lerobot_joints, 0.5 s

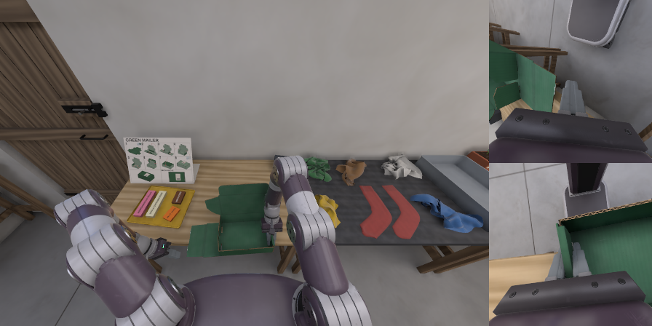R joints -9 68 -5 109 5 34 2, 336 -132 26, -43 -2 -90, -3 100 -1, 14. L joints 49 58 24 98 44 36 -90, 286 313 10, 4 -58 -81, -5 81 -58, 0. Torso joints 765. Base. Camera 23 2 846, 73 -1 -69, -1 -100 0
{"right_j1.pos": -9.0, "right_j2.pos": 67.9, "right_j3.pos": -5.1, "right_j4.pos": 109.1, "right_j5.pos": 5.2, "right_j6.pos": 33.7, "right_j7.pos": 2.1, "right_grip.pos": 15, "left_j1.pos": 49.3, "left_j2.pos": 57.7, "left_j3.pos": 23.8, "left_j4.pos": 98.3, "left_j5.pos": 44.5, "left_j6.pos": 35.8, "left_j7.pos": -90.2, "left_grip.pos": 0, "t1.pos": 765.3, "forward.pos": 0.0, "left.pos": 0.0, "turn_left.pos": 0.0}

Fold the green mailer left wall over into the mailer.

{"right_j1.pos": -8.9, "right_j2.pos": 70.0, "right_j3.pos": -5.4, "right_j4.pos": 106.7, "right_j5.pos": 5.2, "right_j6.pos": 37.2, "right_j7.pos": 2.0, "right_grip.pos": 13, "left_j1.pos": 48.2, "left_j2.pos": 59.4, "left_j3.pos": 24.4, "left_j4.pos": 96.8, "left_j5.pos": 45.9, "left_j6.pos": 34.6, "left_j7.pos": -90.8, "left_grip.pos": 0, "t1.pos": 764.7, "forward.pos": -0.1, "left.pos": 0.1, "turn_left.pos": 0.0}
